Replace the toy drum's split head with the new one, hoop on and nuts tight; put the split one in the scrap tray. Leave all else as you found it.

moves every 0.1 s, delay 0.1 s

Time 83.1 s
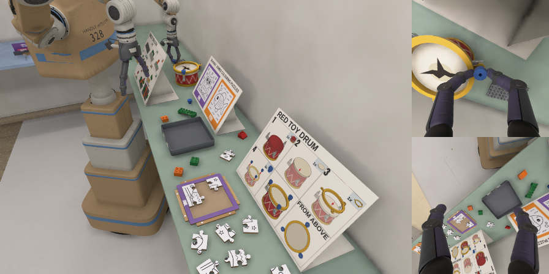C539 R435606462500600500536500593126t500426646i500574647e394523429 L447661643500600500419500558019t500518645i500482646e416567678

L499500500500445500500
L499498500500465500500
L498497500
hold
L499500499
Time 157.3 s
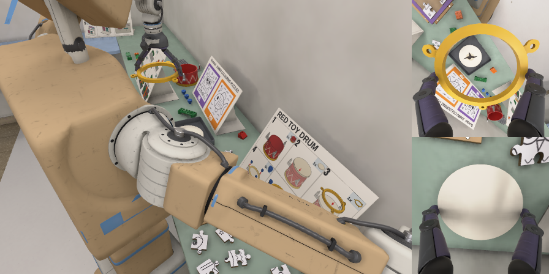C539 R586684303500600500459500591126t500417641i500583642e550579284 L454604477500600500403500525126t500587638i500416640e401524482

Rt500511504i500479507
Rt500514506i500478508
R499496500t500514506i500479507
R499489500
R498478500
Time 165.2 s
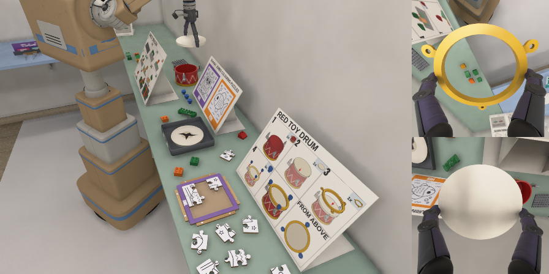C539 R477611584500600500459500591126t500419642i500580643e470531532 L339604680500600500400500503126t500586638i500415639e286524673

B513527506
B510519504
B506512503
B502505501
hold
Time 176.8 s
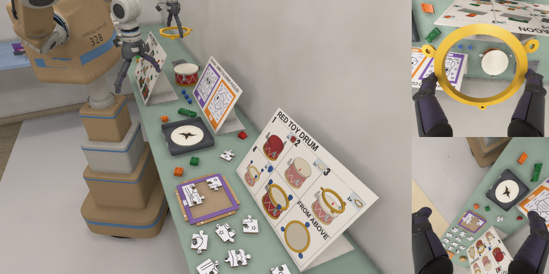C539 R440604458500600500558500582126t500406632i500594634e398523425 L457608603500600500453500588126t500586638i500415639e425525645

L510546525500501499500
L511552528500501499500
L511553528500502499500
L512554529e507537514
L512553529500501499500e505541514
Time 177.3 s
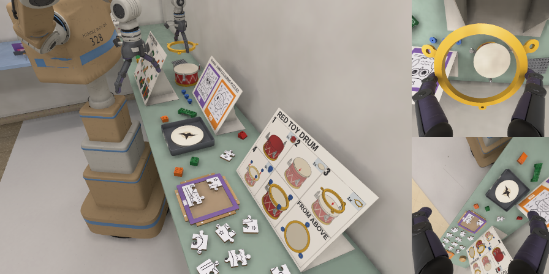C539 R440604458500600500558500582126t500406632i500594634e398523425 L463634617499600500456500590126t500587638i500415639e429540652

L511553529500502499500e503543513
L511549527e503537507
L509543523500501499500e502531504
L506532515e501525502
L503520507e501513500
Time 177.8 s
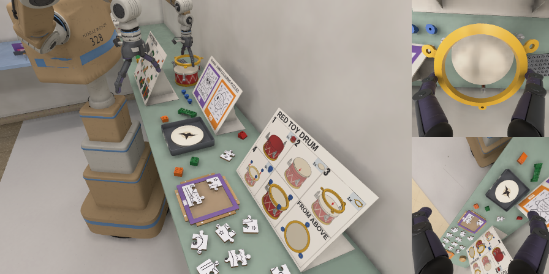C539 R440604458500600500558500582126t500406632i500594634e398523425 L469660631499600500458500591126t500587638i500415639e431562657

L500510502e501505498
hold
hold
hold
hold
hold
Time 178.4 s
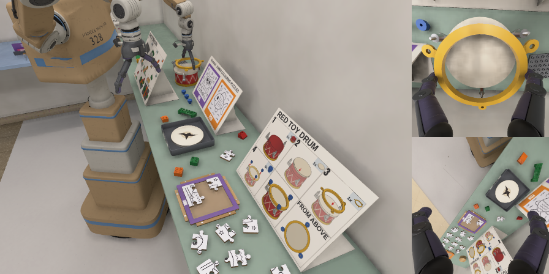C539 R440604458500600500558500582126t500406632i500594634e398523425 L469662631500600500458500591126t500587638i500415639e432564656

L499500499
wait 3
L493501497
L488502495
L488505495
L492507497
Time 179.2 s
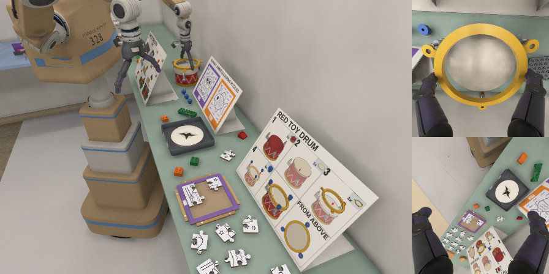C539 R440604458500600500558500582126t500406632i500594634e398523425 L467663630500600500458500591126t500587638i500415639e431564657

L496509498
L498510500
L499509500
L499508500
L499506499
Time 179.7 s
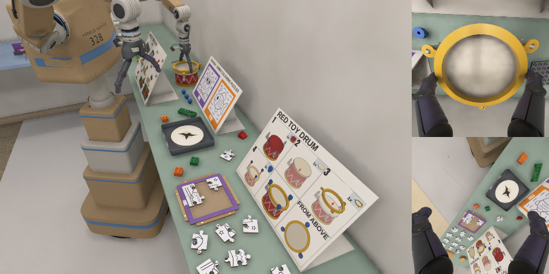C539 R440604458500600500558500582126t500406632i500594634e398523425 L465667629500600500458500591126t500587638i500415639e431566657

L499503500501500499500
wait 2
Lt500492504i500516507
Lt500497502i500505503
Lt500501499i500499499
Lt500503498i500497498
Lt500505496i500495496
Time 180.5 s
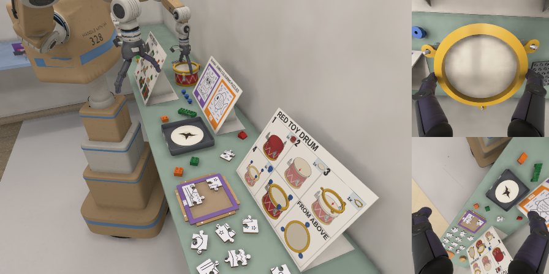C539 R440604458500600500558500582126t500406632i500594634e398523425 L465668629501600500458500591126t500588638i500414639e431567657

Lt500508494i500491495
Lt500506495i500493495
Li500495497
L499500499
L499496499
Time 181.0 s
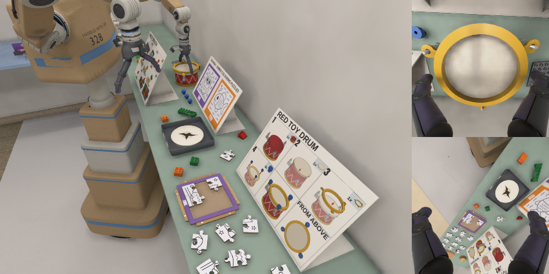C539 R440604458500600500558500582126t500406632i500594634e398523425 L465668629501600501458500591126t500596631i500405633e431567657

L499490500
L499481500
L499476500
L499479500
L499486500
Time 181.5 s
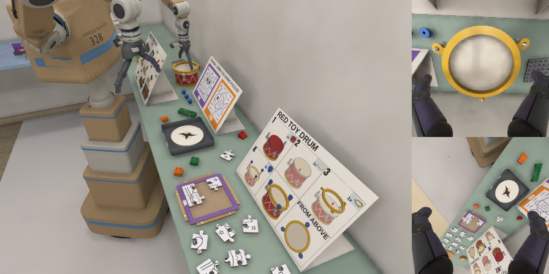C539 R440604458500600500558500582126t500406632i500594634e398523425 L465660629501600501458500591126t500596631i500404633e429563659

L499493500
hold
hold
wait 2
L499501497500499500500t500495505i500506504
L499501493500497500500t500489509i500512508
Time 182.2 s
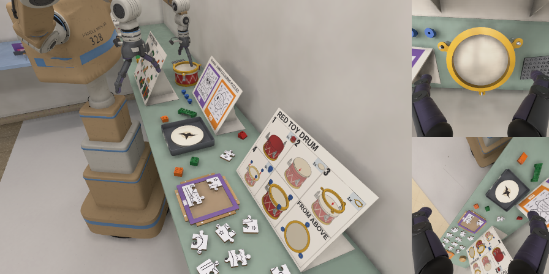C539 R440604458500600500558500582126t500406632i500594634e398523425 L465657629501600501458500591126t500596631i500404633e429562659

L499501491500495500500t500488509i500512508
L498500490500494500500t500487509i500511507
L498500485500492500500t500488508i500513508
L498501480500490500500t500489505i500512506
L498502477499488500500t500490502i500512504e510499487
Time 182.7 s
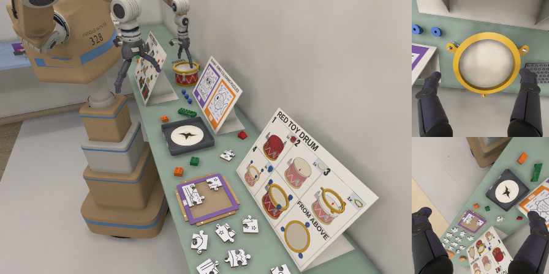C539 R440604458500600500558500582126t500406632i500594634e398523425 L465657624500600501449500586126t500580644i500419642e431562657

L497502475499487500500t500492501i500511502
L497501473500485500500t500496500i500514501
L498502470500484500500t500498500i500512500
L497504469500484500500t500495500i500511500
L497504469499484500500t500490500i500511500
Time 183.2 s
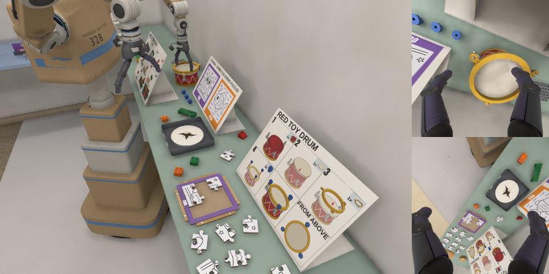C539 R440604458500600500558500582126t500406632i500594634e398523425 L464658611500600501429500571113t500568646i500439647e437563649

L497505470499484500500t500490500i500512500
L498506471500485500500t500491500i500511500
L498508474500486500500t500493500i500511500
L498510478499488500500t500493500i500512500
L498512482499490499500t500492500i500512500e507506484
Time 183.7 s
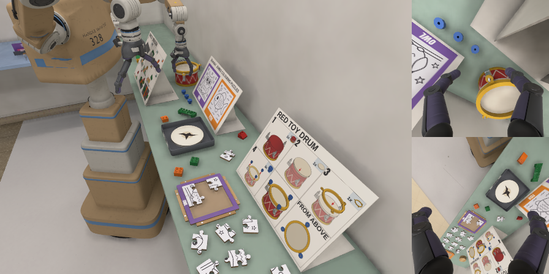C539 R440604458500600500558500582126t500406632i500594634e398523425 L463661594500600501411499546081t500554646i500456647e444568636

L498513486500492499500t500491500i500512500
L498515490500495500500t500491500i500512500
L498517494500497500500t500491500i500505500
L499518498t500491500i500506500
L499518500t500489500i500504500
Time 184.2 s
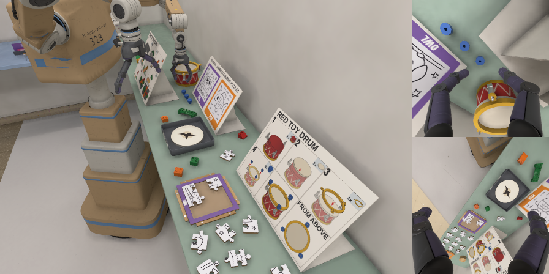C539 R440604458500600500558500582126t500406632i500594634e398523425 L463667589500600501407499537055t500542646i500471647e446571631

L499516501t500488500
L499512501t500499499i500503499
L499510500t500495499i500509498
L499508500i500503499
L499505500t500490499i500509498
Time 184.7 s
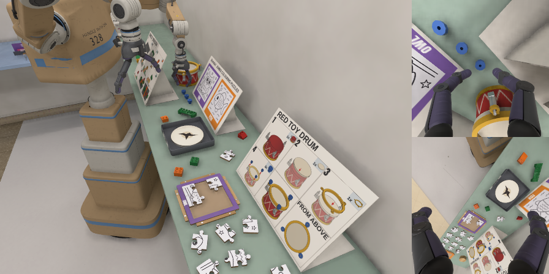C539 R440604458500600500558500582126t500406632i500594634e398523425 L463675588500600500407500537036t500530646i500478646e446577629

Lt500497500i500496501
hold
Lt500501501
hold
L500505501
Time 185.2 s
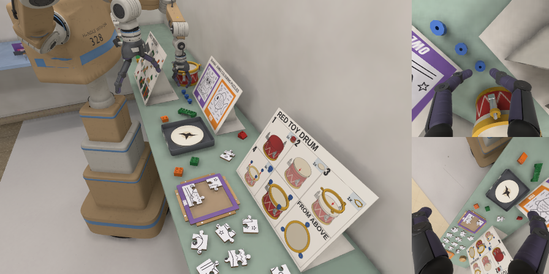C539 R440604458500600500558500582126t500406632i500594634e398523425 L463676588500600500407500537033t500526646i500476646e446577629

L500511501i500499500
L500517501
L500520501
L499518501
L499513501
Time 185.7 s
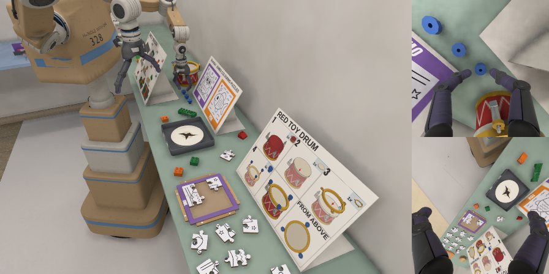C539 R440604458500600500558500582126t500406632i500594634e398523425 L463682589500600500407500536034t500525646i500475647e446581628

L499508501
hold
hold
hold
Lt500495500i500505500
hold
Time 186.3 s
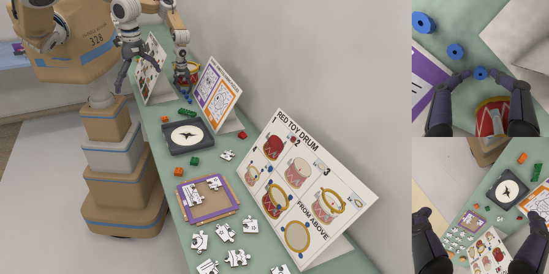C539 R440604458500600500558500582126t500406632i500594634e398523425 L463685589500600500407500537034t500525646i500475647e445583627

L499500500500499500500t500495500i500505500
Lt500495500i500505500
Lt500495500i500505500
Lt500497499i500504499
L499501500499499500500t500493497i500512496
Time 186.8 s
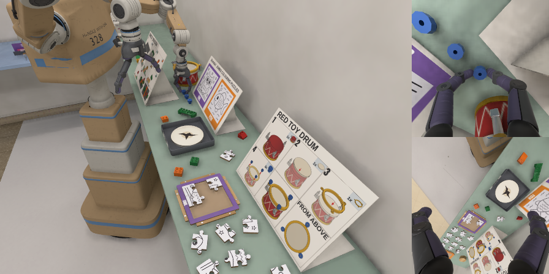C539 R440604458500600500558500582126t500406632i500594634e398523425 L463685589500600500407500536022t500519647i500480647e445583627

L499500500t500488495i500519492
L499495500500499500500t500487495i500519492
L500488500t500486495i500520492
L499478501i500519493e502482505
L500467502e502476507
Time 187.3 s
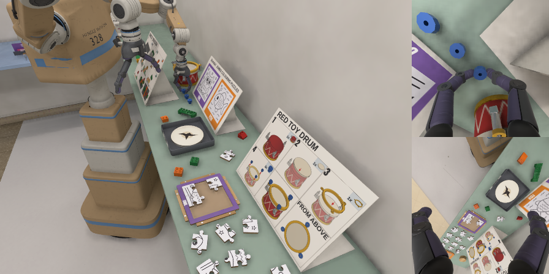C539 R440604458500600500558500582126t500406632i500594634e398523425 L463683589500600500406500534019t500518646i500482646e445582628

L502457506500497500500t500487495e500471512
L505451513500493500500e498468516
L510454525500488500500
L515461535500483501500
L519473544500479501500
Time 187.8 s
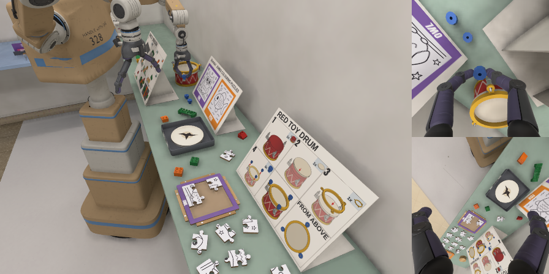C539 R440604458500600500558500582126t500406632i500594634e398523425 L466661594501600500403501526019t500517646i500482646e444567637

L521484548500477501500
L522492551501475500500
L523497553501474500500
L523499551501475500500
L521500550501476500500e497500503
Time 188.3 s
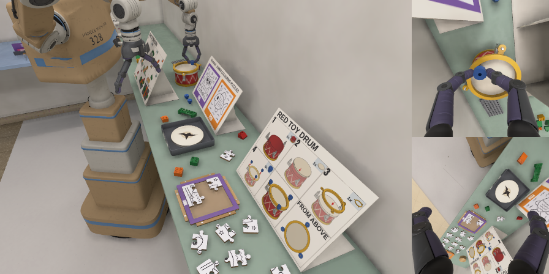C539 R440604458500600500558500582126t500406632i500594634e398523425 L479652622500600499402499479019t500517646i500482646e437564649

L517500541501480499500e499499500
L514500532501484499500e502500498
L508502519500491499500
L503506508501496499500
hold
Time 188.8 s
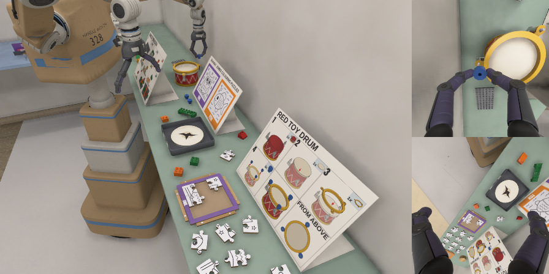C539 R440604458500600500558500582126t500406632i500594634e398523425 L486653639500600499412499452019t500517646i500482646e437564649

hold
hold
L499501500
hold
L499504500
L499508500
